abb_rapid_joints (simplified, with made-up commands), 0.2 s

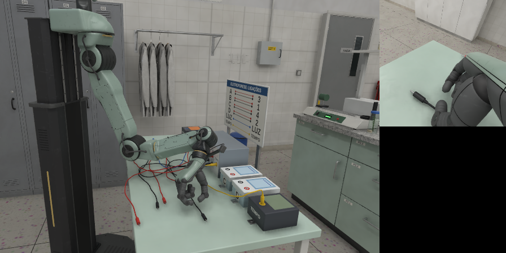R joints 6 17 94 -46 -113 120, 558 -218 30, 30 -29 -91, -72 -70 -1, 9, tips 22 37 129, 24 77 131, 8 52 89, -13 49 80. Torso joints 605. Base. Camera 680 -1023 528, -18 95 -25, 98 20 3
MoveAbsJ [6.3,17.4,94.1,-46.2,-112.6,119.9], v10, fine, tool0;
g_MoveTo 8.5;
Set_thumb [22.4,36.8,128.7];
Set_index [23.6,76.7,130.5];
Set_middle [7.7,52.1,89.1];
Set_ring [-13.2,48.7,79.5];
Set_torso [604.8];
Set_base [0.0,0.0,0.0];

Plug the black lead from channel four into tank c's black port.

MoveAbsJ [7.8,20.4,88.3,-45.0,-111.3,120.3], v150, fine, tool0;
g_MoveTo 8.4;
Set_thumb [22.2,36.3,128.7];
Set_index [24.4,76.0,130.7];
Set_middle [7.7,52.2,89.3];
Set_ring [-13.2,48.6,79.6];
